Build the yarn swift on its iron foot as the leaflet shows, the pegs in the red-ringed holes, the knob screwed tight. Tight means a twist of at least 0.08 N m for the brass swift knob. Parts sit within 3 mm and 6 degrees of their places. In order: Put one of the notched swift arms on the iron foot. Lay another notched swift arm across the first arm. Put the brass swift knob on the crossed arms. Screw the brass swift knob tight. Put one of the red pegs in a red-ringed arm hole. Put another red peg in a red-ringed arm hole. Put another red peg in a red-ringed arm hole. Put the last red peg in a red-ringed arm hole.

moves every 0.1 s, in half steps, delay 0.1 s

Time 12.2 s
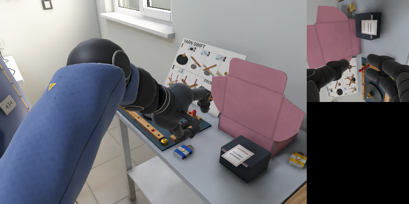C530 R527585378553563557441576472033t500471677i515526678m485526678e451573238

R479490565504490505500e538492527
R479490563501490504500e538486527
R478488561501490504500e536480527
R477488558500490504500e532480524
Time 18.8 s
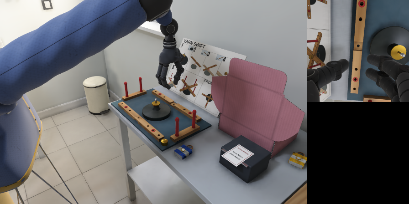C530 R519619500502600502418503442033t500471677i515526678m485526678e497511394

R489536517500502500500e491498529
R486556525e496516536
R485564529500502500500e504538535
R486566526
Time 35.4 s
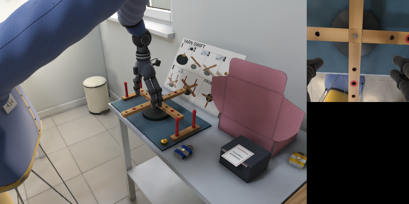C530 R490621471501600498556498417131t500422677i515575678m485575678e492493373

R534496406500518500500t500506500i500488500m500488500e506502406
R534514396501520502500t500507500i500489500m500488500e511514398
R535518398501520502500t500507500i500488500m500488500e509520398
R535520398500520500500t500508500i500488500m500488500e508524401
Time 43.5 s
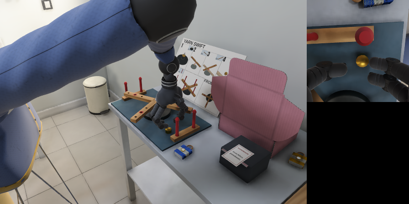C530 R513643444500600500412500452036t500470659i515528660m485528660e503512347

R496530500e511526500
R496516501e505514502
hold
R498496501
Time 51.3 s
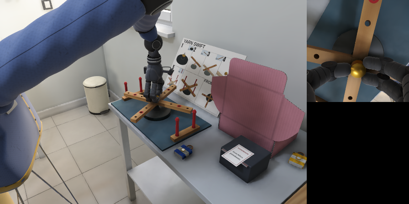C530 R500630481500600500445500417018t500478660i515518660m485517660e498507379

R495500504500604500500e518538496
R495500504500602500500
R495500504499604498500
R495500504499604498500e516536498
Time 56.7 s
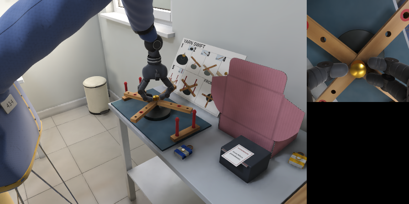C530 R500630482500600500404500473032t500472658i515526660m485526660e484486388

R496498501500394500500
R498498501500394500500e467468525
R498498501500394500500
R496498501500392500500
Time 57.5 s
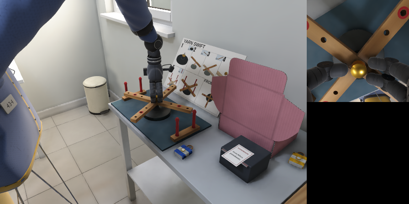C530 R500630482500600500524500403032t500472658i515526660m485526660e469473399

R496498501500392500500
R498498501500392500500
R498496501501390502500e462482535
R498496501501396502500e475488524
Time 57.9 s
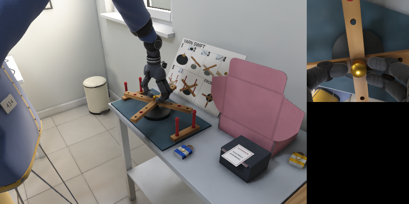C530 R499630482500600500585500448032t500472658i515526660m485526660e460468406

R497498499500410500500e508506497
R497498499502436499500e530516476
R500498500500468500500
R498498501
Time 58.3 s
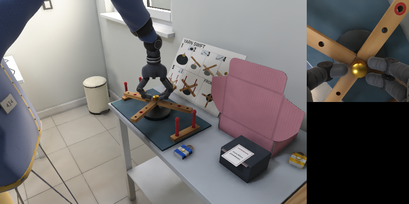C530 R499630482500600500600500499032t500472658i515526660m485526660e461468405

R497498503500500500500
hold
R498498501t500507500i500495500m500496500e511508496
R498500501500502500500e518512491
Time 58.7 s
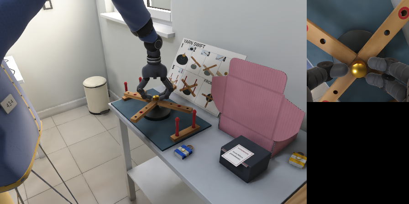C530 R499630482500600500600500503031t500472658i515526660m485525660e462469404

Ri500495500m500496500e523516487
Rt500499500i500495500m500496500e523516487
R498498501500502500500t500497500i500495500m500496500e523516487
Ri500495500m500496500e524516489
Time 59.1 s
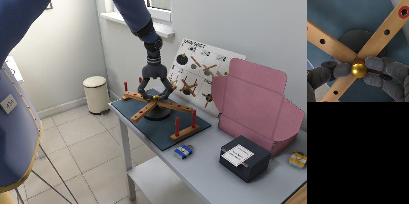C530 R499630482500600501600500502021t500477658i515520660m485520659e466471401

R496500501500508500500i500501500m500496500e530522484
R496500501499522498500t500503499i500499499m500499500e540530475
R496500501499546498500t500506498i500497498m500498499e556546462
R496498501500578500500t500508497i500494497m500496497
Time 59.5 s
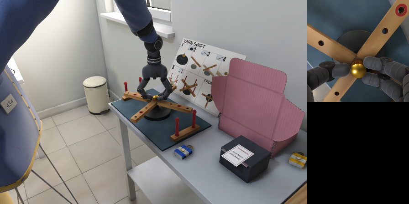C530 R500630482500600501600500495021t500475658i515519660m485519660e470474397

R497498503500600500500
R497498503498608501500t500507498i500493498m500494498
R497498503498608501500
R496498501500606500500
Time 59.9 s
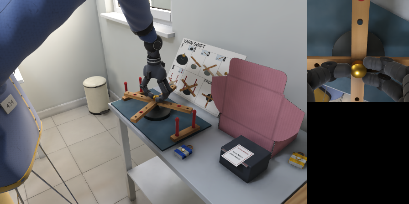C530 R500630482500600500570500428018t500478658i515518660m485519660e482484389

R496500501499606498500t500506497i500493497
R496500501500608500500e531540486
R497500503500606500500
R496500501500608500500
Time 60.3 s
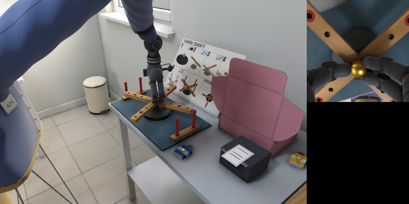C530 R500630482500600500500500400018t500478658i515518660m485518660e489492384

R496500501500608500500
R496500501499606498500e526540490
R496500501499604498500
R496500501500602500500e523536492
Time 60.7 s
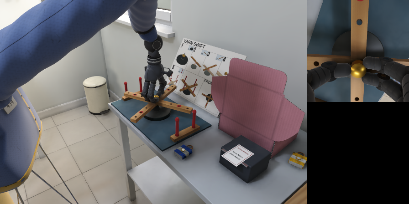C530 R500630482500600500430500428018t500478658i515518660m485518660e494500382

R496500501500602500500
R496500501500600500500e516528496
R496500501499596498500e510520498
R498500501499592498500
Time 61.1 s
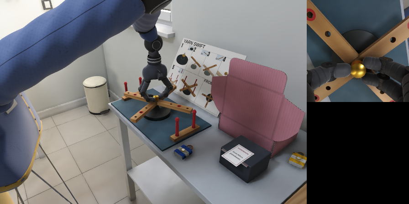C530 R500630481500600500400500492018t500478658i515517660m485518660e498505380

R498500501500594500500e515530494
R497500499500600500500
R496500500499602498500
R496500500499602498500e517536494
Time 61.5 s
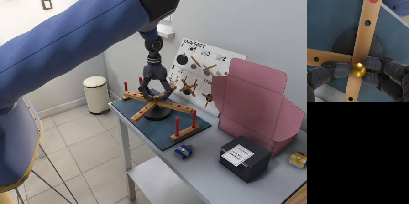C530 R500630481500600500419500558018t500477658i515517660m485518660e501512378

R496500500499602498500
R496500500500604500500
R496500500500602500500e514534497
R496500500498602501500
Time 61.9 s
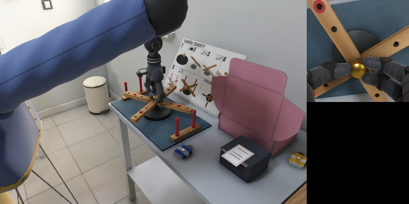C530 R500631481500600501480499598018t500478658i515518660m485518660e504518376

R494500500498602501500
R494500500500602500500e510530498
R494500500499602498500
R494500502497592499500e494486507
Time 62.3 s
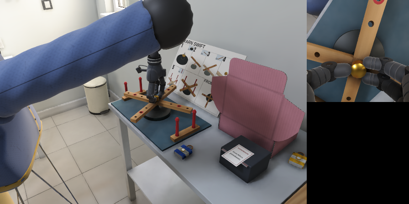C530 R500631481499600501542500591018t500478658i515518660m485518660e506523375

R494500502498574501500e481452511
R494500502500542500500e484458508
R496500500500516500500
hold
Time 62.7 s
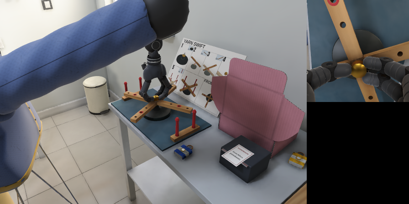C530 R500631481500600500583500556018t500478658i515518660m485519660e503516377

hold
R498498501500500500500
hold
hold
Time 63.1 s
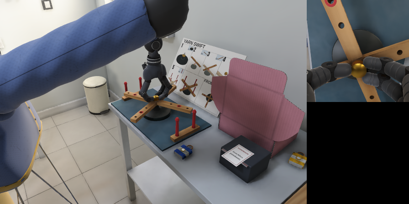C530 R500631481500600500583500555018t500478658i515518660m485519660e503516377

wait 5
Rm500495498
R496498501t500503499i500496498m500497499e497494503
R496498501500498500500t500499500i500501500m500501500e492484507
R496498501500496500500t500498500i500502500m500502500e490478508
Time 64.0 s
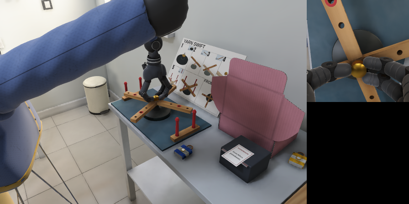C530 R500631481500600501583500556019t500478658i515518660m485519660e502514377

Rt500497500i500503500m500503500e490480508
Rt500496500i500504500m500504500
R498498501500494500500t500496500i500506500m500506500
R498496501500476500500
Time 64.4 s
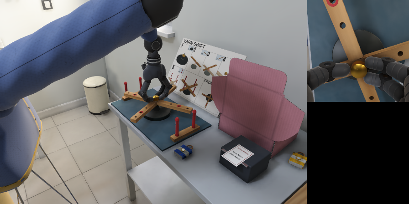C530 R500631481500600500581500558027t500474658i515523660m485523660e501511378

R498496501500454500500
R496498501500428500500e489478510
R496498501500410500500
R498498501500404500500
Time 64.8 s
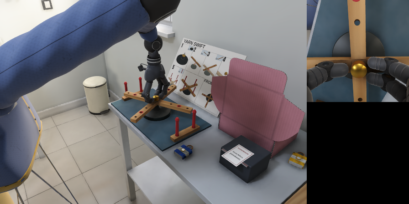C530 R500631481500600500554500584031t500472658i515526660m485526660e500508378

R500498500500406500500e492490507
R500498500500408500500
R499498503500406500500
R498496501500400500500e480468516
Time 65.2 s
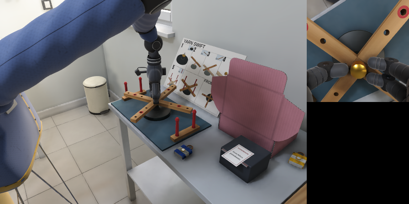C530 R500631481500600500480500598032t500472658i515526660m485526660e496503380

R496498501500398500500
R498496501500398500500
R498498501500396500500e477468519
R501498502500396500500
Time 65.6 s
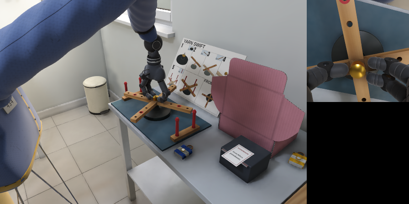C530 R500631481500600500419500558032t500472658i515526660m485526660e491495383

R499496503500394500500e472466521
R497498503500392500500
R497498503500394500500e472466521
R499496503500394500500
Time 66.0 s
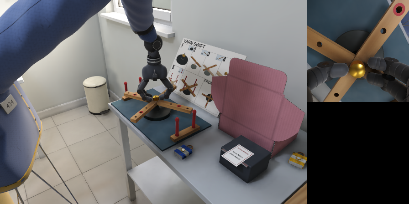C530 R500631482500600499401500485032t500472658i515526660m485526660e485488387

R498496501500394500500e470468522
R498498501500392500500
R496498501500394500500e469470524
R496498501501394502500e465468526
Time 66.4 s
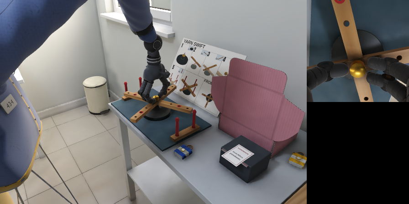C530 R500631482500600499439500420032t500472658i515526660m485526660e478480392

R496496501501394502500
R496498501500392500500
R498496501502392499500e465474528
R496498501500392500500
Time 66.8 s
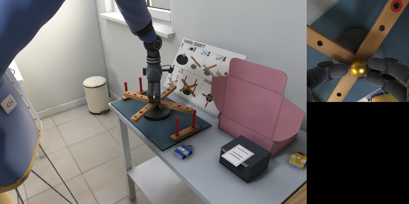C530 R499631482500600500513500401032t500472658i515526660m485526660e470474398

R498496501500394500500
R496498501501394502500e463482533
R498496501501394502500
R498498501500390500500
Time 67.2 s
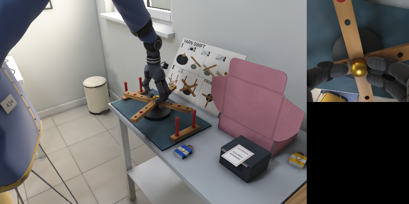C530 R499631482500600500578500438032t500472658i515526660m485526660e461468405

R498498501500394500500
R497498499500406500500e496502508
R497498499500426500500e527512481
R497500499501458502500
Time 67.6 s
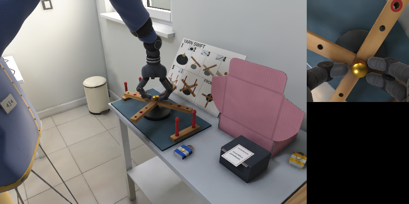C530 R499630482500600500600500494032t500472658i515526660m485526660e457467409

R498498501
hold
hold
hold
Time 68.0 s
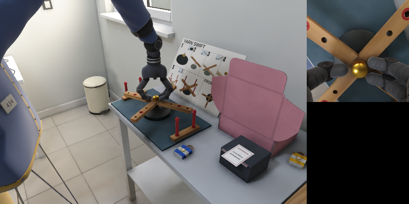C530 R499630482499600500600501506032t500472658i515526660m485526660e460468406

Rt500502501i500499500m500499500
Rt500506501i500494500m500495500e514510493
Re523514487
R498500501i500494500m500495500e526516484
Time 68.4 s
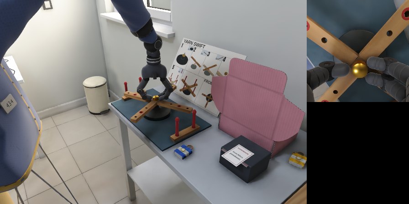C530 R499631482499600500600501506023t500477659i515522661m485523660e461469404

R498500501499502498500t500503500i500494500m500495500e523516487
Ri500499500m500495500e523516487
R497498503500504500500t500499499i500499499m500499499e525516487
R497500503500516500500t500501497i500497497m500498498e537524478
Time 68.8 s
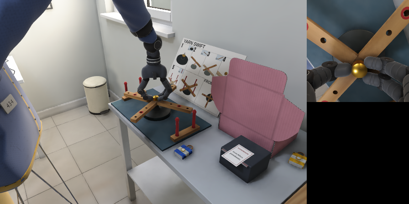C530 R499631482500600500600500504019t500478659i515520661m485520661e466471401

R497500503500536500500t500504497i500494497m500496497e553538465
R496498501500566500500t500506497i500494497m500495497e561548458
R496498501500592500500t500505498
R496498501499604498500t500506498i500493498m500494498
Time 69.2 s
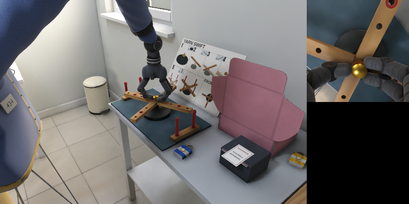C530 R499631482500600501593501462018t500479658i515519660m485520660e476479393

R496498501499608498500
R496498501500610500500
R496500501500610500500i500493497e537542480
R496500501500608500500
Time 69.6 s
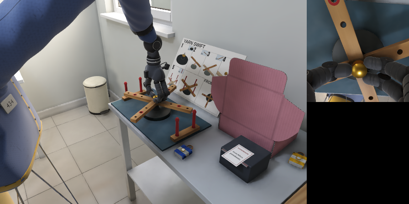C530 R500631482500600501540500408018t500479658i515519660m485519660e484486388

R496500501500608500500
R496500500500608500500e532540484
R496500500500608500500
R496500500500608500500
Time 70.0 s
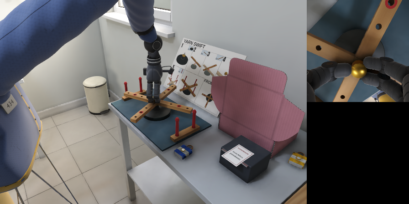C530 R500631482500600500473500404018t500478658i515518660m485518660e489492385

R496500500500606500500e527542488
R496500500500606500500
R496498501499604498500
R496500500500602500500e523538492
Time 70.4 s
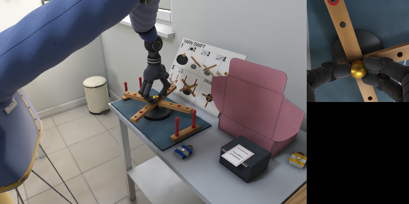C530 R500631482500600500410500457018t500478658i515518660m485518660e496502381

R494500500500598500500
R494500500500594500500e510522498
R496500501499594498500
R496498501499598498500e512526498
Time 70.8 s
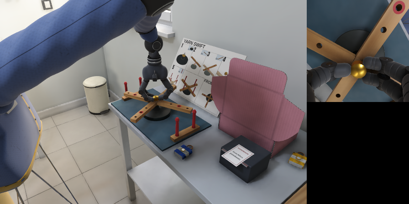C530 R500631481500600500403500524018t500478658i515518660m485518660e498506379

R496500500500602500500
R494500500500604500500e517534494
R494500502500604500500
R494500502499602498500
